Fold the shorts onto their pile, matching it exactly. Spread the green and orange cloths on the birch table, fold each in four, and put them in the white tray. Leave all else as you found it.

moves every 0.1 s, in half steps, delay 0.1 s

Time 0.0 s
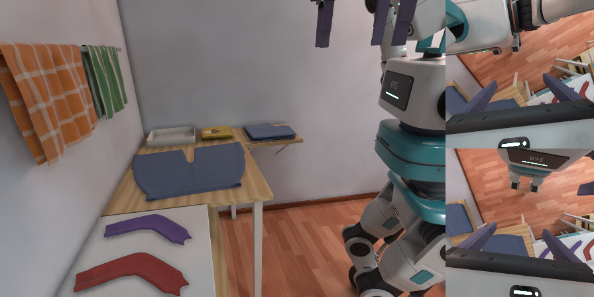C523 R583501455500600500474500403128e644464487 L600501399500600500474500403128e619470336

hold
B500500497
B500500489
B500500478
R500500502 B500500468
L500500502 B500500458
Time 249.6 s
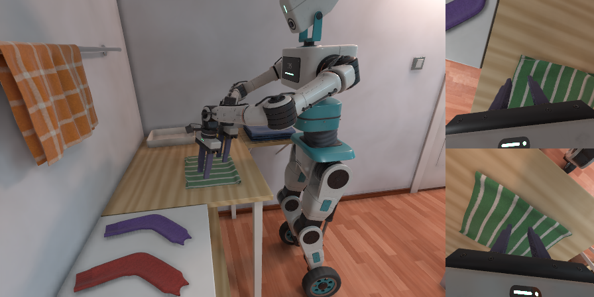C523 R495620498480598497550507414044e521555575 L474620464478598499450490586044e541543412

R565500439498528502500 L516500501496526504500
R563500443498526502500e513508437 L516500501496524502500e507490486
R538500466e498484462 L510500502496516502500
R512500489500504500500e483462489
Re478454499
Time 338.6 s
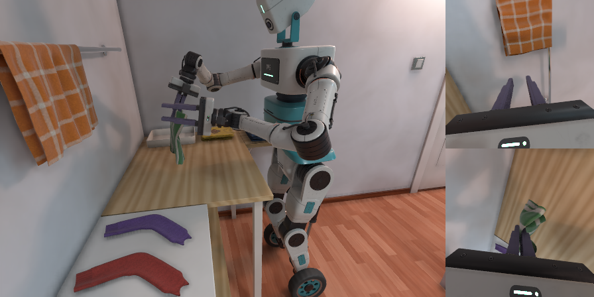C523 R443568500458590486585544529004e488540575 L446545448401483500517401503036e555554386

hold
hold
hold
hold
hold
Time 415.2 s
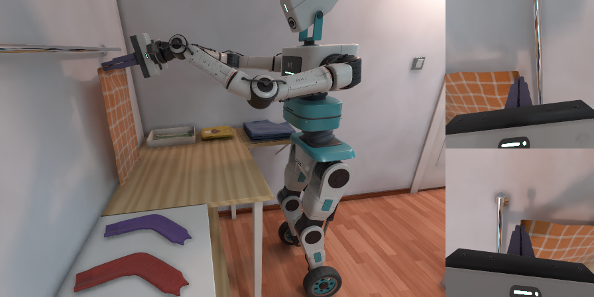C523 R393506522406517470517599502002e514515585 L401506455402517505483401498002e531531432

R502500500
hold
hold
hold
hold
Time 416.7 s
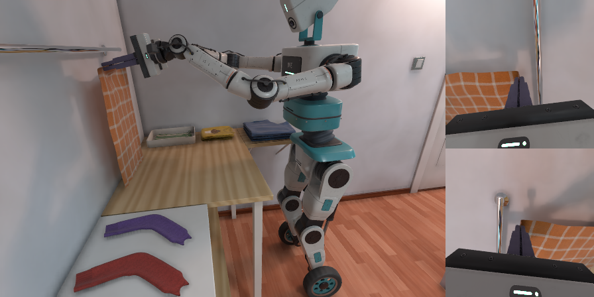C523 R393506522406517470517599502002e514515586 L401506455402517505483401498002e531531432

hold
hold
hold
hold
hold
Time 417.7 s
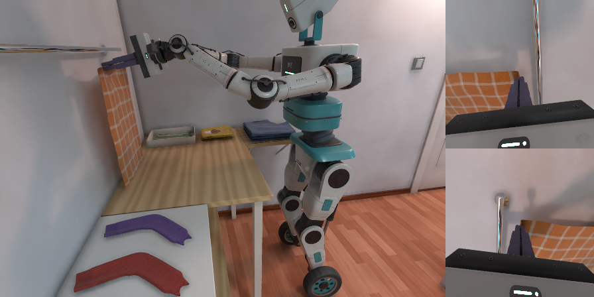C523 R393506522406517470517599502002e514515586 L401506455402517505483401498002e531531432

R502502500 L502502500
R512514503500502498500 L510514502502500498500
R524526505 L522526505
R530532507500502498500 L528534507500502498500
R532534507500500496500 L532536505500502496500
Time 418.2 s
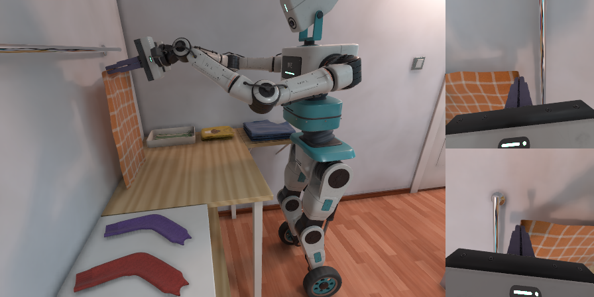C523 R396510522406517471518598502002e514517589 L405510456402517505482402497002e532534431

R534536504502500496500e512512537 L534538504500502496500
R536538504502500494500 L536538504500502494500
R538540504502500492500 L538540504502500494500
R540544504500500492500 L538542504502500492500
R542544504500500492500 L540546504500500492500
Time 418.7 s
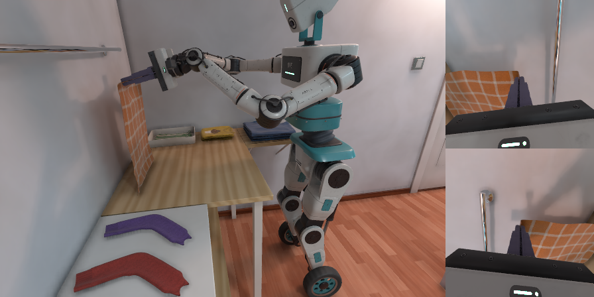C523 R407520524407522472522597503002e517522598 L415521457403522506478402497002e537545424

R544546504502500492500 L542546506500500492500
R544546504502500492500 L544548506502500492500
R544548506502500492500 L546548506502500492500
R546550506502500492500 L546550504502500492500
R548552506502500492500 L548550506502500490500
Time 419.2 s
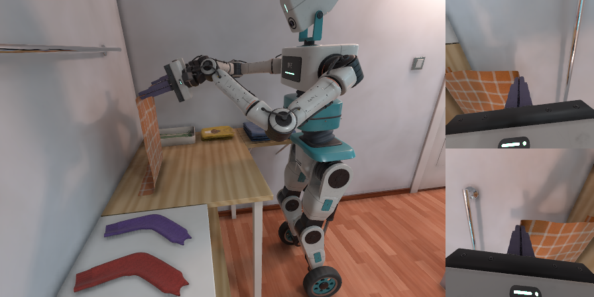C523 R419533526408529472529596504002e520527606 L427534458404528506471404496002e543554419

R550552506500500490500 L548552506500500490500
R550552506500500490500 L548554506500502490500e530536489
R550554506502500490500 L550554506502500490500e532536489
R550554504502500490500 L552554506502500490500
R552556506502500490500e515512519 L552554506500500492500
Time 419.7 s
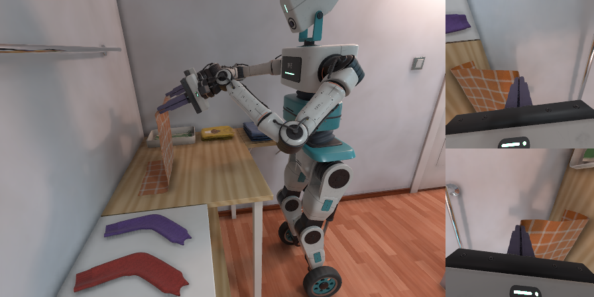C523 R434548527411536472537593504002e525533613 L442548460407536507463407495002e552564415

R552556508502500490500e517510523 L552556506502500492500
R554556505502500490500 L552558506502500490500
R554558505502500490500 L552556506502500490500
R554558505502500492500 L554556505500500490500
R554558505502500490500 L554558505500500490500
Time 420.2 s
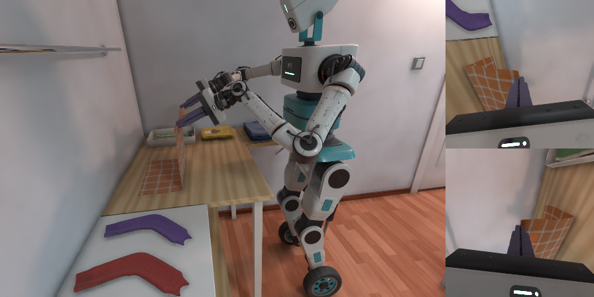C523 R449564529415544473545589505002e529537618 L456564462410544507456410495002e562571411

R554556505502500490500 L554558507502500490500
R554556507502500490500 L554556505501500488500
R554556505502500490500 L554556505501500488500
R554556505502500490500 L554558505501500488500
R554558505501500488500e515514511 L554556505502500490500
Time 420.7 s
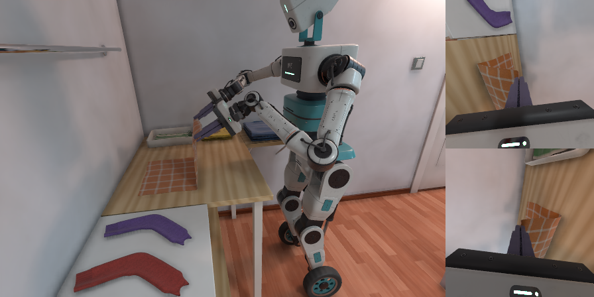C523 R464580531419552473552585506002e534543622 L472580463415552508447415494002e573577408

R554556507501500488500e514512509 L554554505502500490500
R554554507501500488500e514514509 L554554505499500488500
R554554505502500490500e514516507 L554554505499500488500
R554554505502500490500 L554554505502500490500
R552552506502500490500 L552554506502500490500
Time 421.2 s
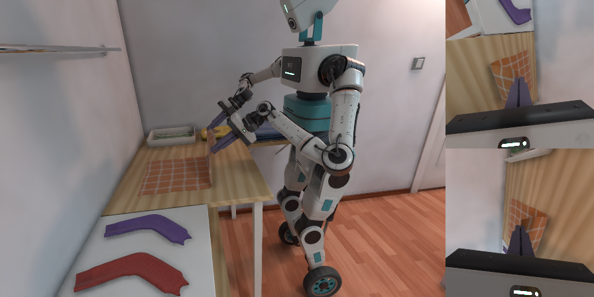C523 R479595533424560474560579507002e539548625 L487595465420560508439421493002e585580406

R552552506501500488500 L550552504502500490500
R548552508502500490500 L548550504502500490500
R548550506502500490500 L548550506501500488500
R548550506502500490500 L546550506500500490500
R544550506502500490500 L544548504500500490500
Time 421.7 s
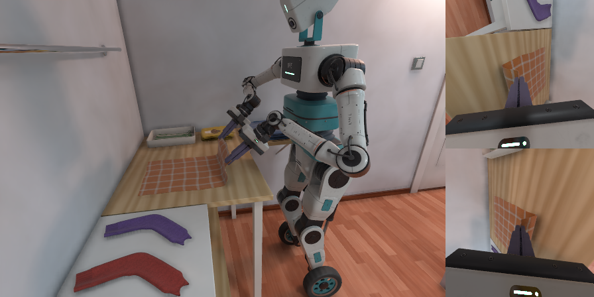C523 R493609535430567474568573508002e543553626 L501609467426567509432427492002e596581404

R542548506500500492500 L542548504502500490500
R538548504500500492500 L540548504502500492500
R538550504502500490500e508514498 L536550504500500492500
R536546504502500492500e506512498 L536546504502500492500
R536538504502500492500 L536538504502500492500
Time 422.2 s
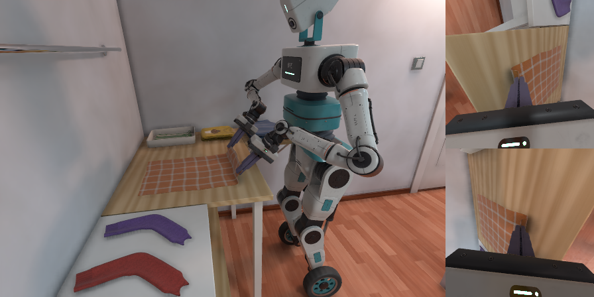C523 R505623536436573475573567509002e547558627 L512623468432573510427432492002e604582403

R540530504502500492500 L538528502500500492500
R542520504500500492500 L542520502500500492500
R544514504500500492500 L544514504502500492500
R540508506502500494500 L542508506502500494500
R524504505502500496500 L526504503500500496500
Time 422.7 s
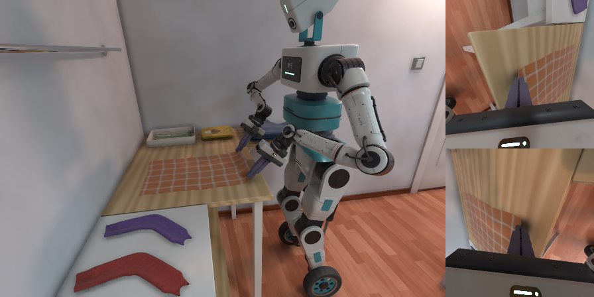C523 R516629537441577475578562509002e550561627 L524629469437577510422438491002e611581402

R508502502
hold
hold
hold
hold
R500498500500500498510 L500500500500500498510
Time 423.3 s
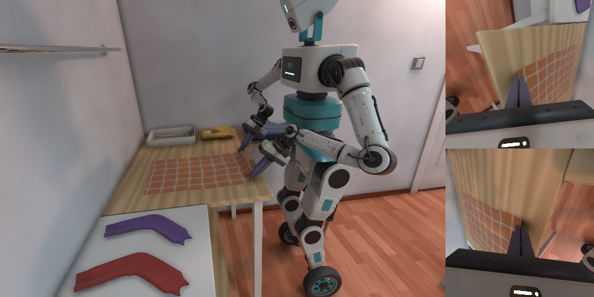C523 R518630538442578476578561509002e551561627 L526629469438578510422438491002e612580402

R500498500500500496516 L500500498500500496516
R502498502502500492500 L502498498502500492500
R506498502501500486526 L506496500501500486520
R508498502503502482500 L508498502501500480500
R512500501505502478508 L510500502501498478508
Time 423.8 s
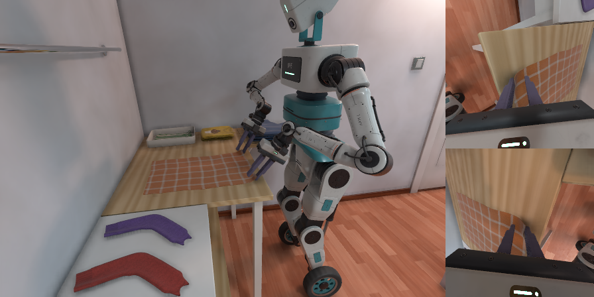C523 R519629538449583477583555510028e550560628 L527629469445583511417445490029e610580402

R514500499505500476500 L514502501501498476500
R516502501505500474504 L516502501501498474503
R516504501505502474500 L518502501499498472500
R518504501507502474500e473484487 L518504503499500470500
R518502501507500474500e473486485 L518502501499500472500
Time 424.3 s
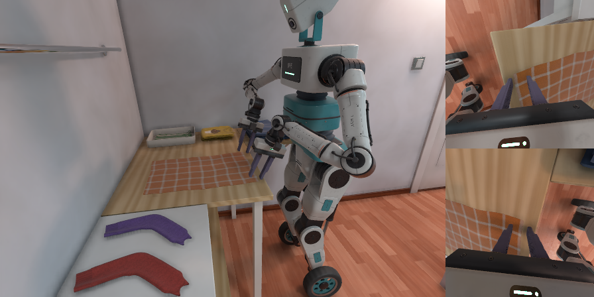C523 R523630539470594482594532511040e545557626 L531629470466594511406468489040e600583405

R514500501507502476500 L516500501499498476500
R510492502507502480500 L510494502497498480500
R502486502507500484500 L502488500497500482500
R496486500505500486500 L494486498497500484500
R490488498506500490500 L492486498497498488500e462494510
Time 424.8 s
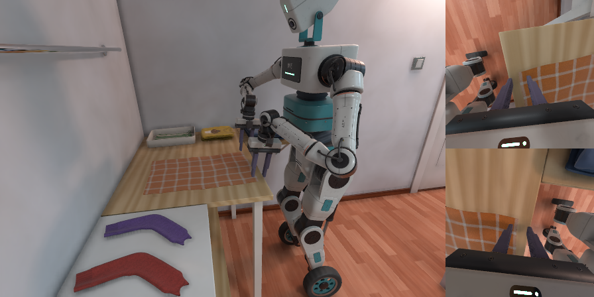C523 R526628539489599489599512512040e538554622 L533628470487599509401488489040e590585410

R494492498 L494492500
L498498500498500500500
hold
hold
hold
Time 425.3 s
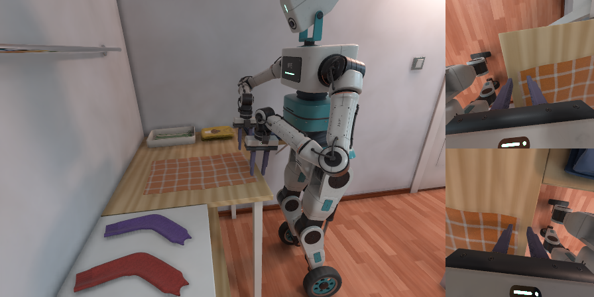C523 R525626539492599491599509512040e536552620 L533626470490599507401491488040e585584411

Le485478479
Le468458459
Le464450456
Le466450462
Le466448466
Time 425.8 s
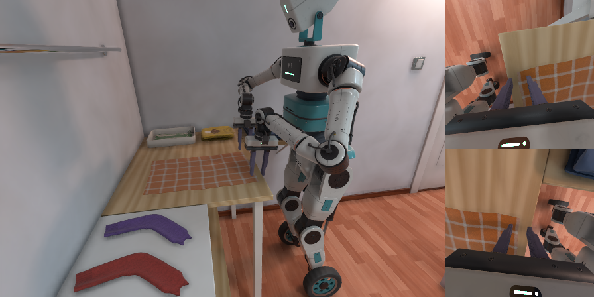C523 R525626539492599491599509512040e536553620 L532626470490599507401490488040e580577404

L500500498e467446470
Le467446474
Le469448479
Le469448483
Le469446485
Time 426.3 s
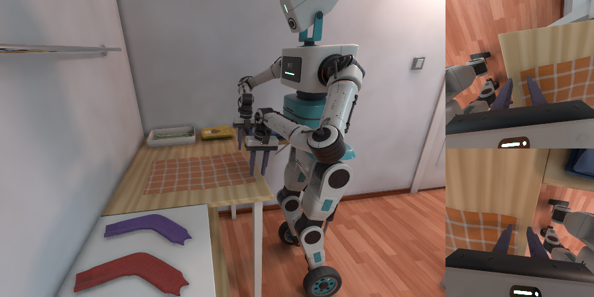C523 R525626539492599491599509512040e536553620 L532626470490599507401490488040e571563397

Le476458491
hold
hold
R490506502500502498500 L496508500500500496500
R480514505502502496500 L492514498500500494500
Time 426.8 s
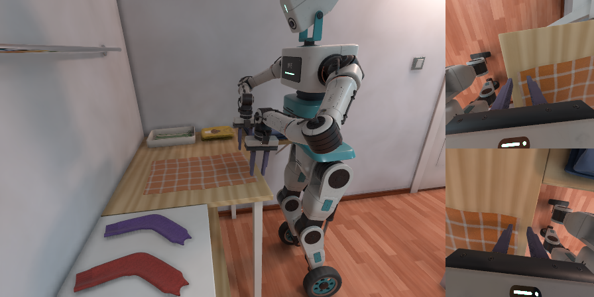C523 R525627539492599490599509512040e536553620 L532627470490599507401491488040e566554395

R482520503504500494500 L492518500500500494500
R488520501502500494500 L494520498500500494500
R494518500502500496500 L496518498
R498516500 L498516500498500498500
R500512500 L500512500
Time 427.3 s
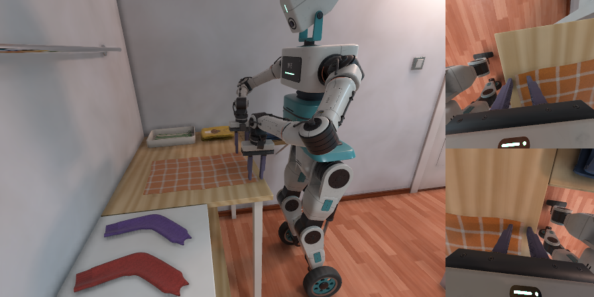C523 R521632539497600493599504512040e535554618 L530632470495600507401496488040e564556396

R500506500500500500500 L500506500
R500504500 L500504500
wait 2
R498504500500500500495 L498504500500500500495
R498504500500500500489 L496504500500500500489
R494504500 L494504498
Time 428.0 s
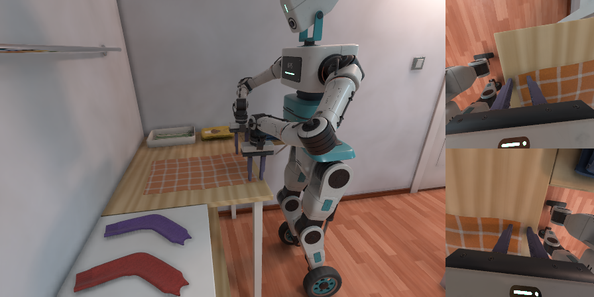C523 R521632539497600493599503512040e535554617 L531632470496600506401497488040e564557397

R492504498500500500482 L492504498502500502482
R492504498 L488504499
R492504500498500500496 L494504498500500500496
R492504500 L492504498
R492504500500500500495 L492504498500500500495
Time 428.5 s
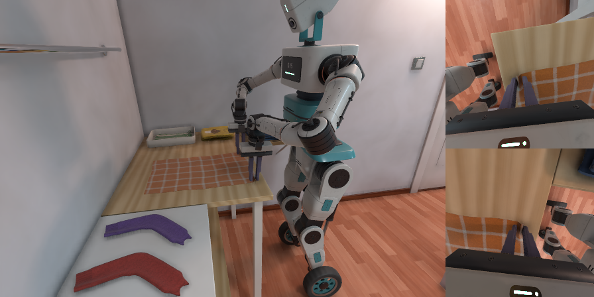C523 R519632539497600493599504512017e535554617 L529632470495600507401496489017e563556397

R492504500 L492504498
R492504500500500500494 L492504498500500500494
R492504500500500500494 L492504498500500500494
R492504500500502500495 L492504498
R492504500 L492504498
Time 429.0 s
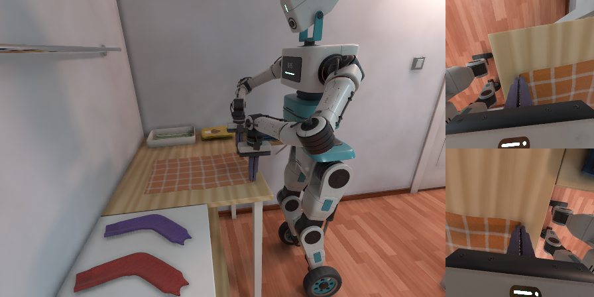C523 R518632539497600492599504512003e534554616 L527632469495600506401496489004e563556398

R494504500500500500500 L494504498
L496504500
hold
hold
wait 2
R500486502 L498486500
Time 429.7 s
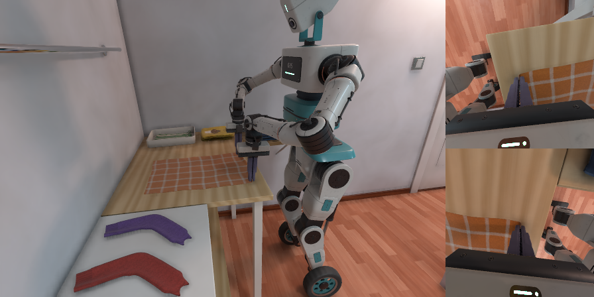C523 R517632538497600492599504512002e534554616 L526632469495600506401496489004e562556398

R500468502500500502500 L498468500502500502500
R500456500498500504500 L498456500500500504495
R502452500498500504500 L500450500500500504500
R502448500500500504500 L498446500500500504500
R502444500500500504500 L498444500500500506500
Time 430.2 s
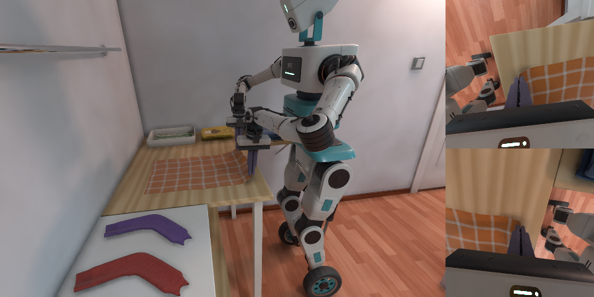C523 R517624539495599491599506512002e534551618 L526623469493600507401494489003e562553396

R500440500498500504500 L500442500500500504500
R502438500498500504500 L500438500500500504500
R502436500498500506500e492468506 L500436500500500506500
R500434500500500506500 L498436500500500506500
R500434500500500506500 L498434500500500506500e488464497
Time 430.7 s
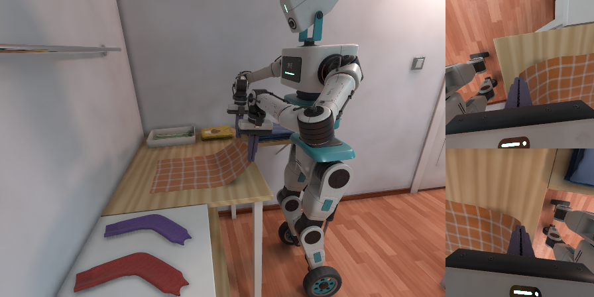C523 R517606539489599490599512512002e532543620 L526606469488599507401488489002e561547394

R500434498498500504500 L498434500500500506500e488464499
R498432500498500504500 L498434500500500506500
R498434500498500506500 L498434500500500504500
R500436500498500506500 L498434500498500504500
R500438500500500504500 L498438500498500506500
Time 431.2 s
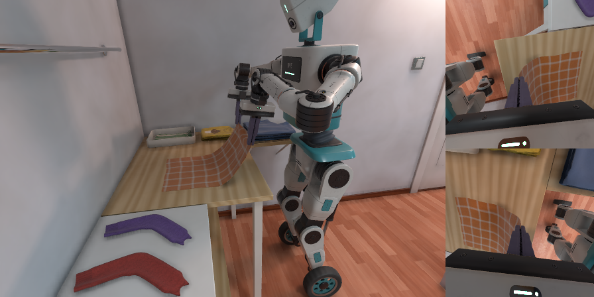C523 R517588539484598489598517511002e530535620 L525588469482598508402483489002e558538394

R500440498500500504500 L498440500500500506500
R498442498498500506500 L498442500500500504500
R498446500 L498446500500500504500e494458498
R500450500498500504500 L498450500500500504500e498452496
R500456500 L498456500500500504500e498464498
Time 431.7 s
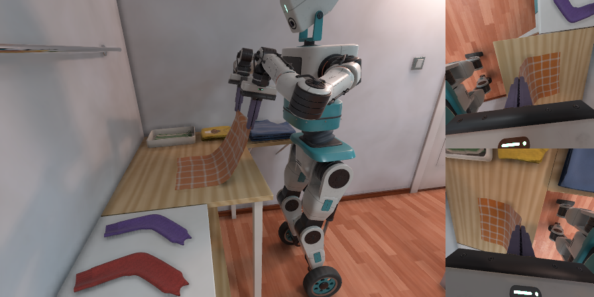C523 R517571538480597487597522511002e528527619 L525571469477597507403478489002e555529394

R498462500500498504500 L498462500500500504500e496472502
R498478500 L498478500
R500494500
L500500500
hold
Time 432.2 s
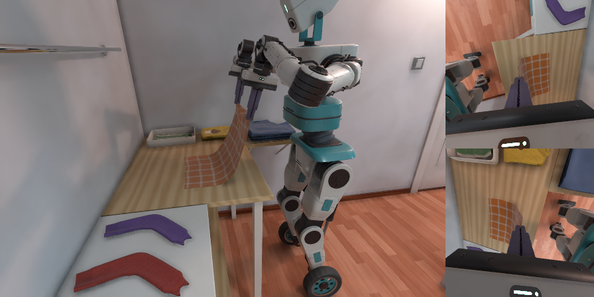C523 R517563538477597487596524512002e527523618 L524563469475597507404476489002e555522394

hold
hold
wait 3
R492514500 L492514500
R484528499500502498500 L484530501500500498500
R476536499 L478536499
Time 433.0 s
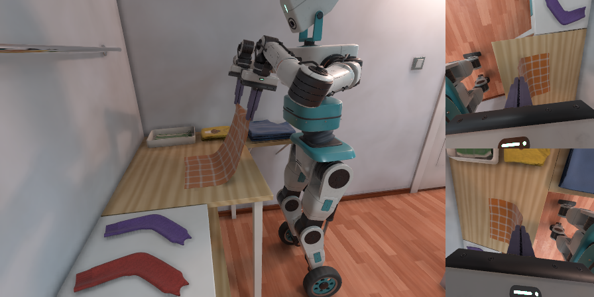C523 R516564538477597487596524512002e527524618 L524564469475597507404476489002e555523394

R474536499500500498500 L476536499500500498500
R472536499502500498500 L474536499500500498500
R468534499502500498500 L470534499500500498500
R462534500502500498500 L464534500500500496500
R458532500500500498500 L458532500500500496500
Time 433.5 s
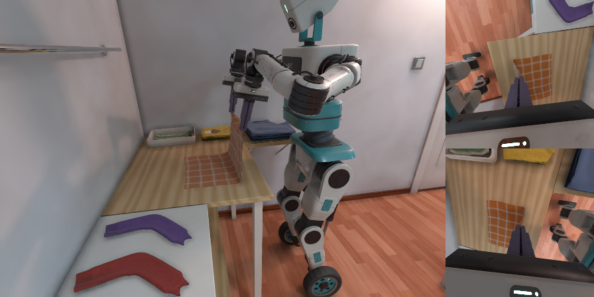C523 R509574538481597488597521511002e527529618 L517574469478597507403479489002e554528395

R454532498500500496500 L456532498500500496500
R452532496502500496500 L454532498500500496500
R452536496502500498500 L454536496
R452538498500500498500e493508486 L454538498500498498500
R454540498500500496500 L454540498500498498500
